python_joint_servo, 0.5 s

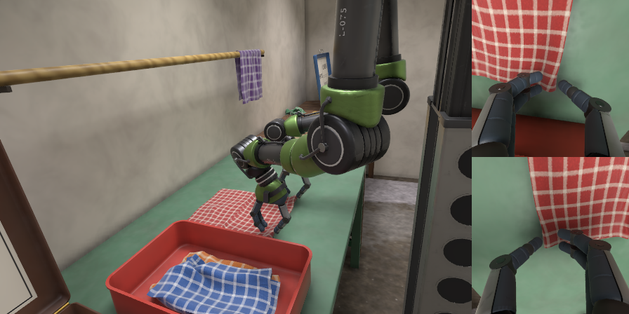R joints -5 -14 93 4 -113 7, 303 -196 37, 9 -1 -100, 100 -3 9, 24, tips 0 -21 146, 12 20 147, -12 20 146. L joints -34 -4 84 19 -109 34, 310 32 38, 9 0 -100, -100 3 -9, 24, tips 0 21 146, 12 -20 146, -12 -20 146. Torso joints 782. Base. Camera 39 716 521, 44 -84 -33, -90 -43 -10
right.servo_j([-0.090, -0.246, 1.617, 0.070, -1.971, 0.126])
right.gripper.move(0.024)
right.move_thumb(0.000, -0.021, 0.146)
right.move_index(0.012, 0.020, 0.147)
right.move_middle(-0.012, 0.020, 0.146)
left.servo_j([-0.597, -0.076, 1.459, 0.333, -1.896, 0.595])
left.gripper.move(0.024)
left.move_thumb(0.000, 0.021, 0.146)
left.move_index(0.012, -0.020, 0.146)
left.move_middle(-0.012, -0.020, 0.146)
torso.move(0.782)
base.move(0.000, 0.000, 0.000)

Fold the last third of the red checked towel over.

right.servo_j([-0.074, -0.196, 1.521, 0.077, -1.999, 0.117])
right.move_thumb(0.000, -0.022, 0.145)
left.servo_j([-0.578, -0.020, 1.348, 0.352, -1.918, 0.564])
left.move_thumb(0.000, 0.022, 0.145)
